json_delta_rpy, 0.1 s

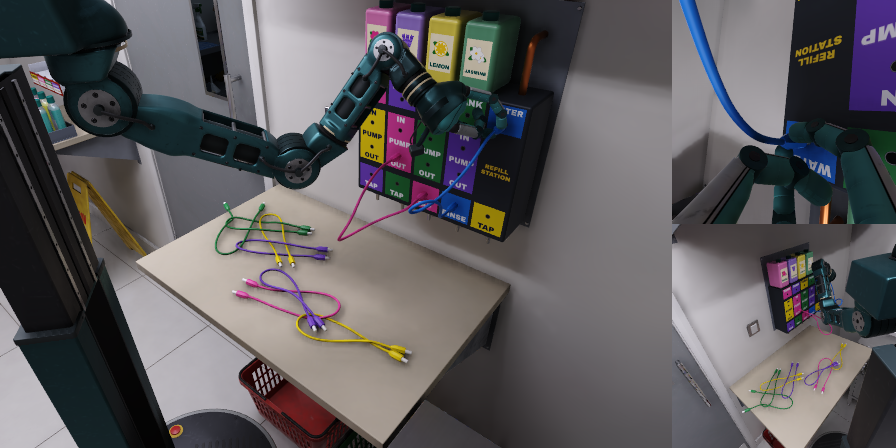R 754 -53 1357, 89 -10 -45, 28 89 36, 23, tips 0 30 106, 13 7 149, -13 7 150. Base. Camera 338 -815 1713, 12 82 -56, 99 -16 -2

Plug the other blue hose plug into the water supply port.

{"arm": {"position": {"x": 1.2, "y": 1.2, "z": -0.4}, "grip": 0.05}}
